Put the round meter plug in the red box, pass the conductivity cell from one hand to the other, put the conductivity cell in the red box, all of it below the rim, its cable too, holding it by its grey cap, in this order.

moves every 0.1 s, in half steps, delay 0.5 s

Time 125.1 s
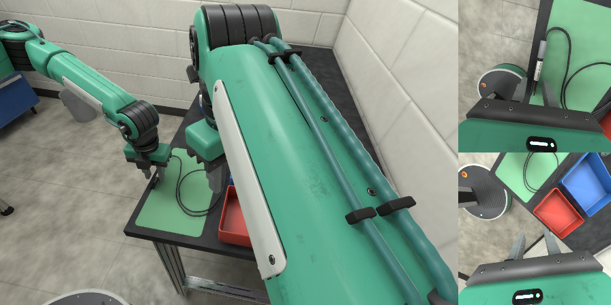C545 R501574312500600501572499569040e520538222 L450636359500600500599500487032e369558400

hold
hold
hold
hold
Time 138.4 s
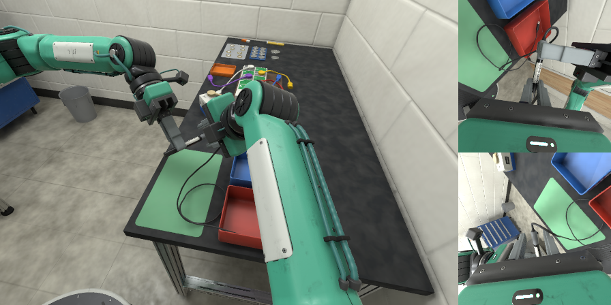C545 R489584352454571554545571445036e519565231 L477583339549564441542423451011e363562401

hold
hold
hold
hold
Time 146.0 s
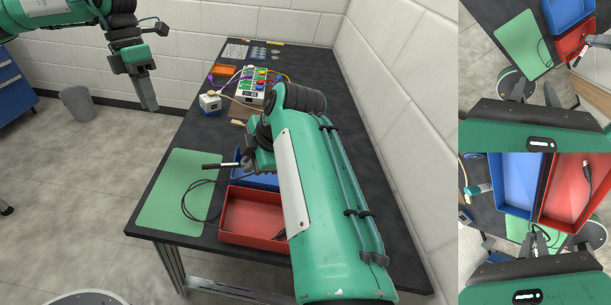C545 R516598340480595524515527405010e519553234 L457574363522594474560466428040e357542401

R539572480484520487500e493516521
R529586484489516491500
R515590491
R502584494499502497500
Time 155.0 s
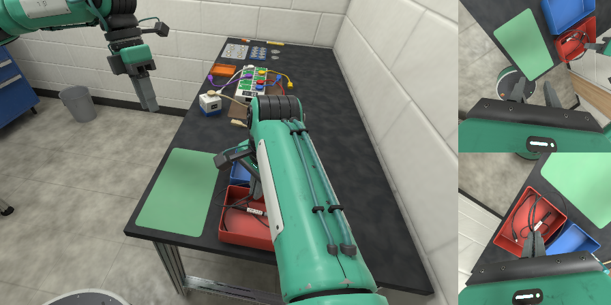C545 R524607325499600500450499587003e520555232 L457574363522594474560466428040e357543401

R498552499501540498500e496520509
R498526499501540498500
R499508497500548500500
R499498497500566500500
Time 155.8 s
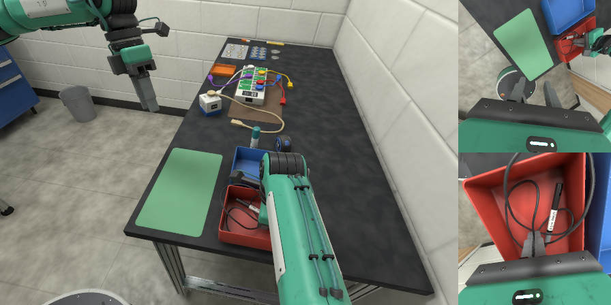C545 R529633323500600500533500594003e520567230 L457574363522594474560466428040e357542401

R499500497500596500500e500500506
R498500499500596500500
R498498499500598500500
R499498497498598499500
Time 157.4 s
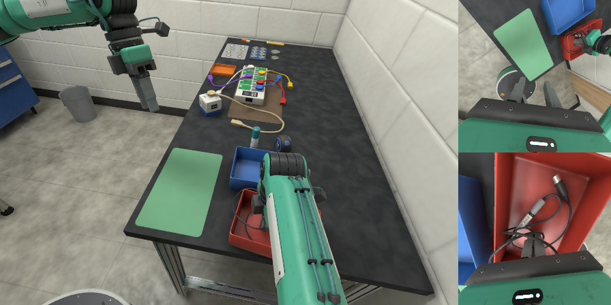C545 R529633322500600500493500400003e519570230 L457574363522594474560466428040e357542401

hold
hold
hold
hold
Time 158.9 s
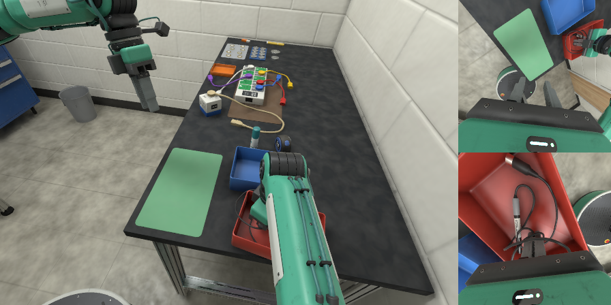C545 R529633323500600500436500423003e519571230 L457574363522594474560466428040e357542401

R505438504499422502500
R505436504499420502500
R505436504500420500500e498468510
R505444504500428500500e497468512
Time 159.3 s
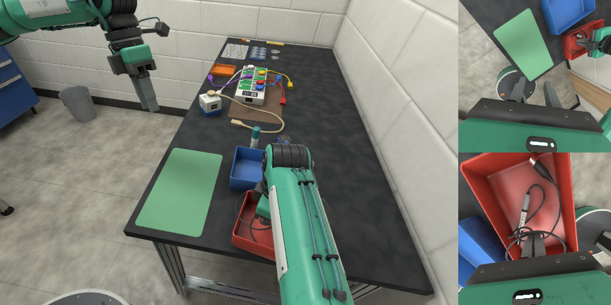C545 R530625323500600500468500405003e520566230 L457574363522594474560466428040e357542401

R503450503500438500500
R502458501500450500500
R502468501500460500500
R500482500500476500500
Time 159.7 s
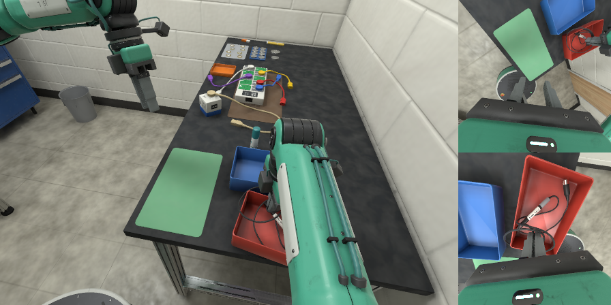C545 R531611325500600500527500404003e520560232 L457574363522594474560466428040e357542401

R500492500
hold
hold
R509500473500486500500
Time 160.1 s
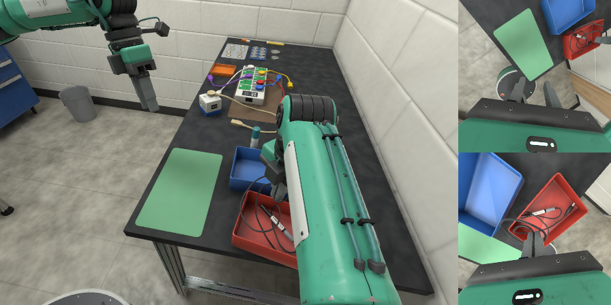C545 R532602325500600500562500421003e519556233 L457574363522594474560466428040e357542401

R522504448500472500500
R530510434502464501500
R529518436502462501500e512510446
R522540453500464500500e506516461
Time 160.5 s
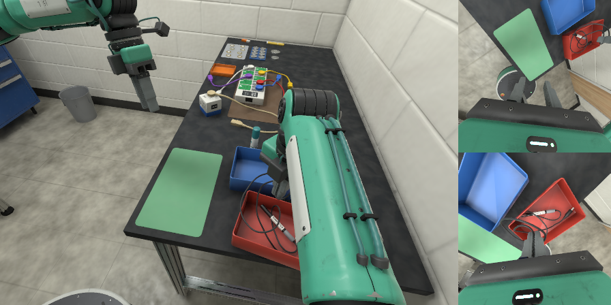C545 R532602325500600500565500424003e519555233 L457574363522594474560466428040e357542401

R513562475498468499500e502524486
R506574492500472500500
R504574500500476500500
R502572501500478500500
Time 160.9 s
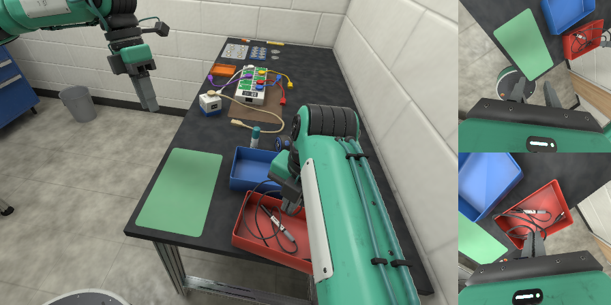C545 R537603315500600501579500439003e521557225 L457574363522594474560466428040e357542401

R499570502501480498500
R500558500501484498500
R500542500500488500500
R498522499502492501500
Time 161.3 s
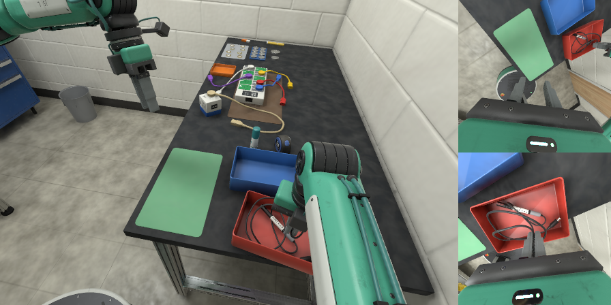C545 R540619311500600500592500461003e522563219 L457574363522594474560466428040e357542401

R498506499
hold
hold
R498498499500470500500e500494506
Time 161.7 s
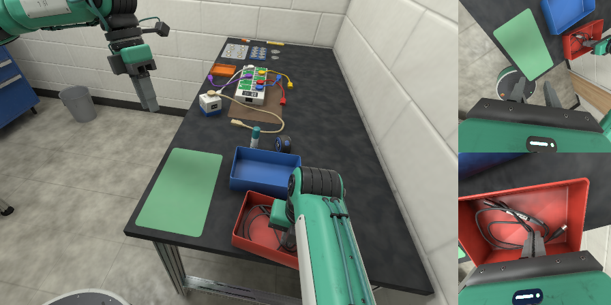C545 R540632311500600500596500473003e521570220 L457574363522594474560466428040e357542401

R498498499500438500521
R498498499500422500500
R498498499500416500500
R498492499500422500500
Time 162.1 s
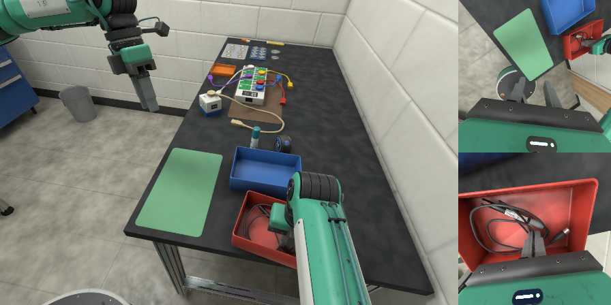C545 R540633311500600501597500475003e521570219 L457574363522594474560466428040e357542401

R498488499500430500500e501490509
R498478499501444498500
R499466497501458498500
R499440497500478500500
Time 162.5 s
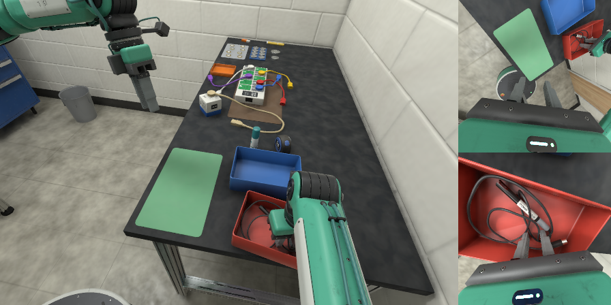C545 R540633311500600501598500520024e521569220 L457574363522594474560466428040e357542401

R499416497500492500500
R495414491500486500500
R489430480500474500500e503466488 Le504502500
R485456470498460499500
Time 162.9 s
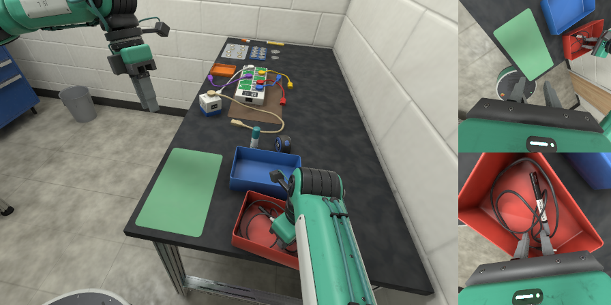C545 R540629311500600501575499566024e521567219 L457574363522594474560466428040e357542401

R481478464498452499500
R481492464499452502500
R484496471499460502500
R490498483500476500500
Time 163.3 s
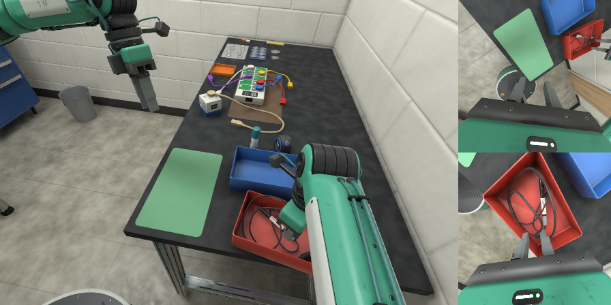C545 R540614310500600501568499574024e522561218 L457574363522594474560466428040e357542401

R496498494500492500500
hold
hold
R502500510500520500500
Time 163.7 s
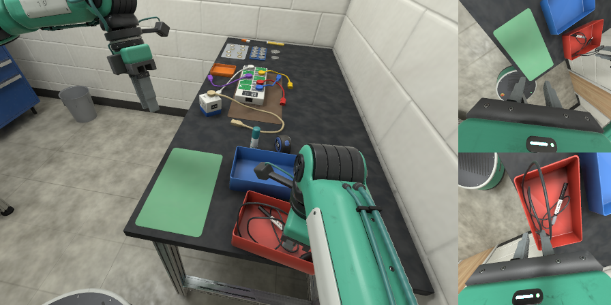C545 R536610302500600500536500593024e522558210 L457574363522594474560466428040e357542401

R507500520500540500500
R509504525500550500500e499500534
R510508528500556500500e498500536
R511510526501558498500e498504536
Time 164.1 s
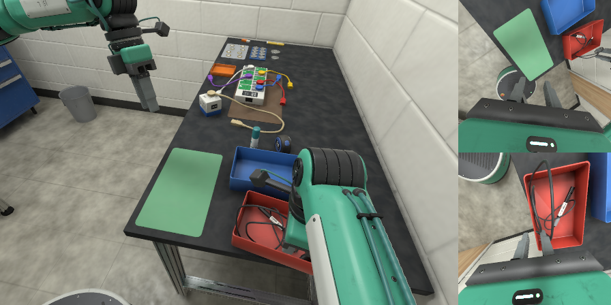C545 R535610302500600500533500594024e522558209 L457574363522594474560466428040e357542401

R508514521501558498500e498510532
R506522516500560500500e497510523
R503532512500558500500e497518523
R501542507500558500500e497522516
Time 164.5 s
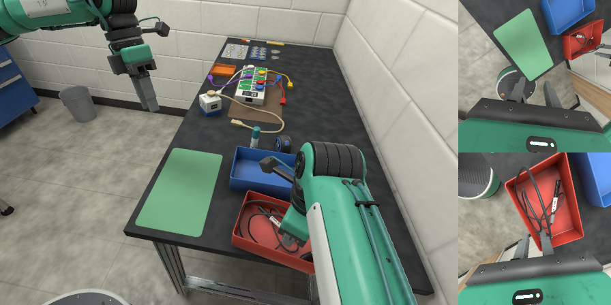C545 R537611306500600500559501581024e522559213 L457574363522594474560466428040e357542401

R500546504501558498500
R499542502501552498500
R497536501500544500500
R498520499500526500500
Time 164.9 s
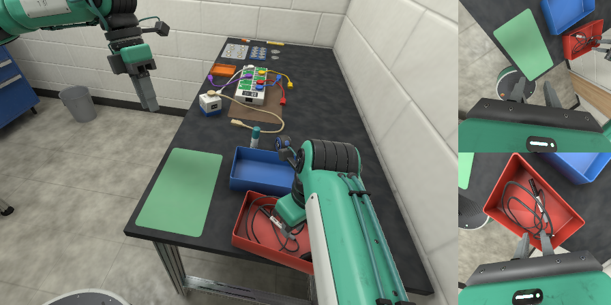C545 R539615311500600500588501547024e522560218 L457574363522594474560466428040e357542401

R498506499
hold
hold
R504496502500526500500
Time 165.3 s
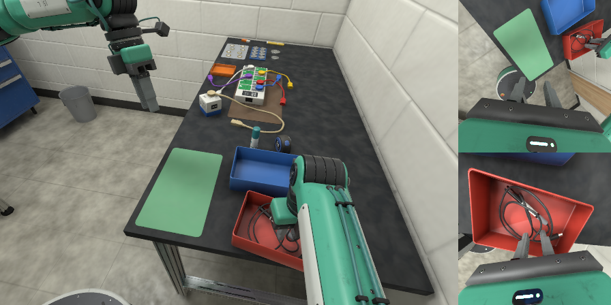C545 R540625312500600500600500507024e522564220 L457574363522594474560466428040e357542401

R508496501500550500500
R506488500500536500500
R503474499
R498458499501502498500
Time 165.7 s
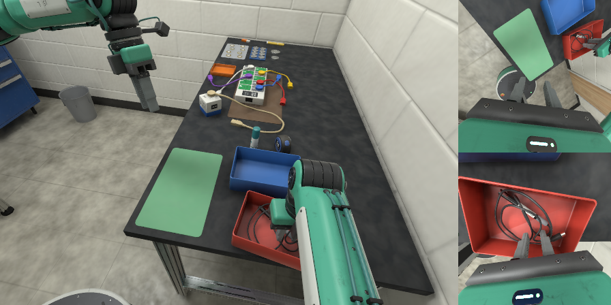C545 R540627312500600500600500500024e521566221 L457574363522594474560466428040e357542401

R499448497e501474503
R499444497500500500500e501468507
R498446499e500476506
R498468499
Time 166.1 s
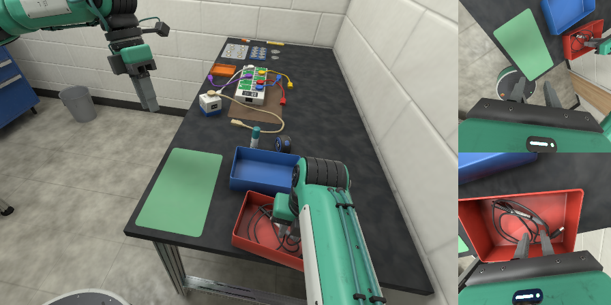C545 R541625313499600500597500476024e521566221 L457574363522594474560466428040e357542401

hold
R499500497
hold
hold
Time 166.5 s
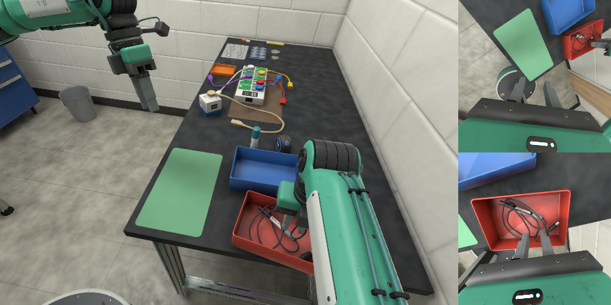C545 R541613312500600500597500476024e522560221 L457574363522594474560466428040e357542401

R479490508
R462480519
R471466518
R491454511
R504446506
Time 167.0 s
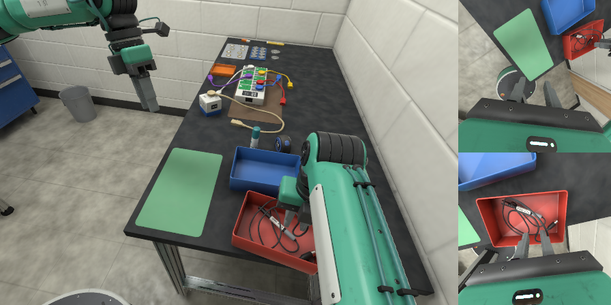C545 R541612313500600500597500476024e522559221 L457574363522594474560466428040e357542401

R507446503
R504466500
hold
hold
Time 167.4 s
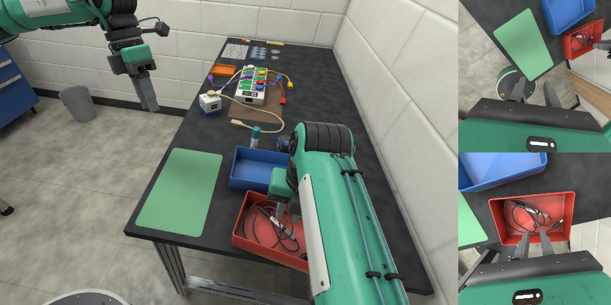C545 R536607316500600500597500476024e521557224 L457574363522594474560466428040e357542401

hold
R502518510498516499500e496504520
R507534520498532499500e494512530
R508542527500538500500e492516534
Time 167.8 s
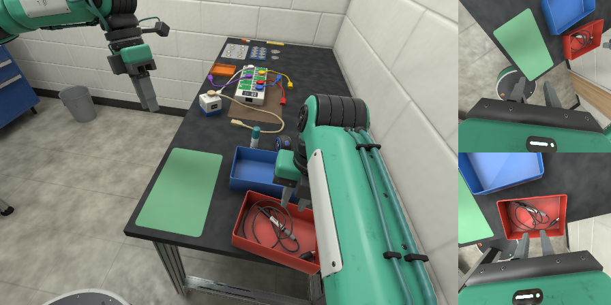C545 R537598317500600500597500476024e521554225 L457574363522594474560466428040e357542401

R508542527501538498500
R507550525501538498500
R506560522501536498500
R505578513501524498500
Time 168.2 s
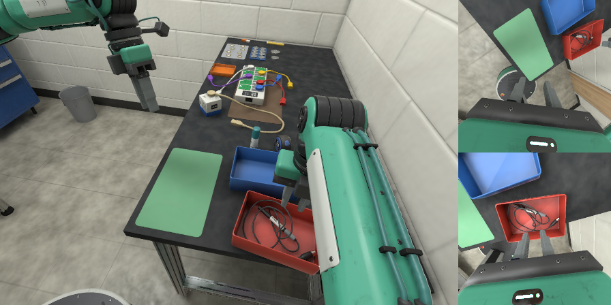C545 R538602319500600499594500465024e520555228 L457574363522594474560466428040e357542401

R502584505500510500500
R500572500
R496550498e495522507
R497526497
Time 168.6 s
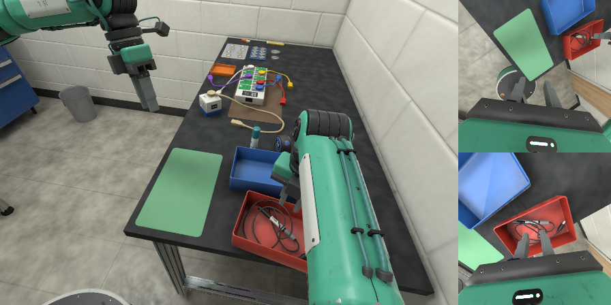C545 R540612324500600499582499442024e519558233 L457574363522594474560466428040e357542401

hold
hold
hold
hold
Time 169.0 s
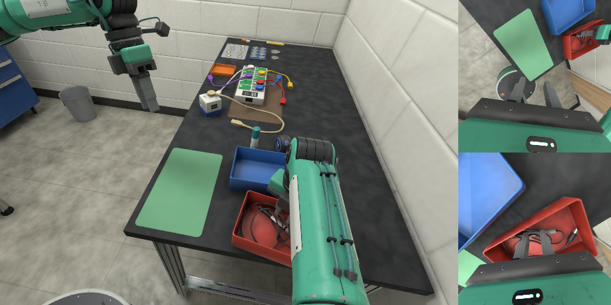C545 R541628326500600499577499436024e518567236 L457574363522594474560466428040e357542401

hold
hold
hold
hold
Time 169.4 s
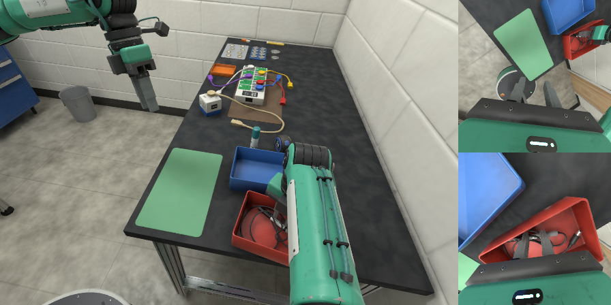C545 R541630326500600499577499436024e518568236 L457574363522594474560466428040e357542401

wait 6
R501494498
R501472498
R500444500
R501418498
R508412491500496500500
R531432474500484500500e505464489
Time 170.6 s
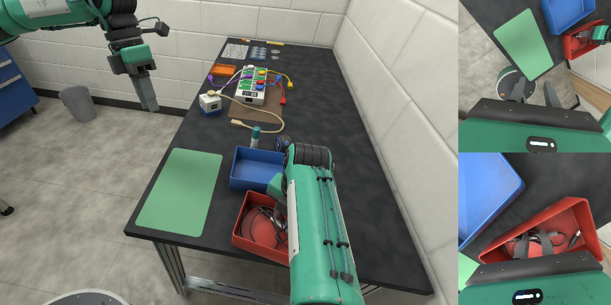C545 R541630326500600499577499436024e518568236 L457574363522594474560466428040e357542401

R553462457500472500500
R564484447500468500500
R564498447500468500500
R557504452500470500500
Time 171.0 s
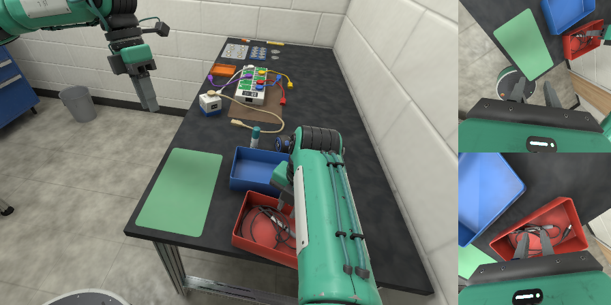C545 R542615325500600499578499437024e519561235 L457574363522594474560466428040e357542401

R549504462500476500500
R526500479500486500500
R508498492
R499498497
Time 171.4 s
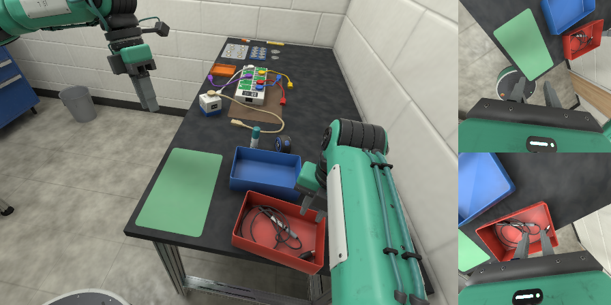C545 R555611315500600499590499456024e520558228 L457574363522594474560466428040e357542401

hold
R496504498
R496538498
R496572498e497530507
